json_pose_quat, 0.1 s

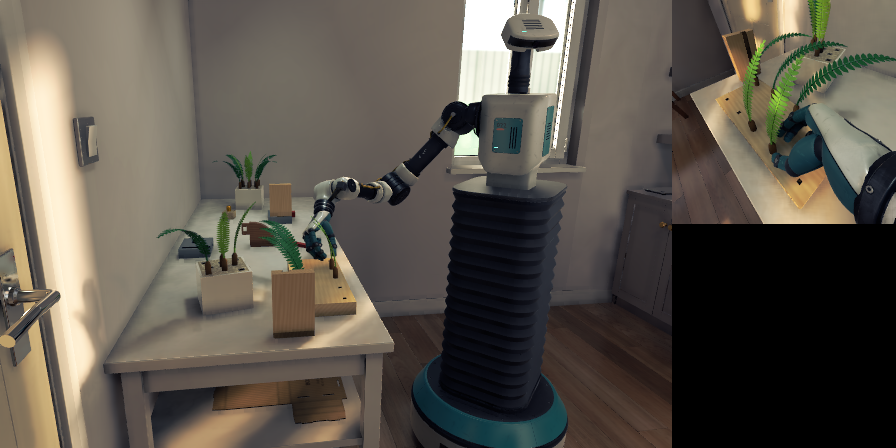R 549 -358 836, 13 59 -80, 96 -27 -3, 25, tips 15 27 124, 24 67 125, 6 67 125, -10 40 66, -21 39 59. Base. Camera 1586 399 1269, -79 -55 -26, -58 82 1
{"arm": {"position": [0.549, -0.358, 0.836], "rotation": [0.205, -0.758, -0.569, -0.242], "gripper": 0.025, "thumb": [0.015, 0.027, 0.124], "index": [0.024, 0.067, 0.125], "middle": [0.006, 0.067, 0.125], "ring": [-0.010, 0.040, 0.066], "little": [-0.021, 0.039, 0.059]}, "base": [0.000, 0.000, 0.000]}

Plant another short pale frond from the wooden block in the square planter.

{"arm": {"position": [0.553, -0.346, 0.823], "index": [0.024, 0.068, 0.125]}}
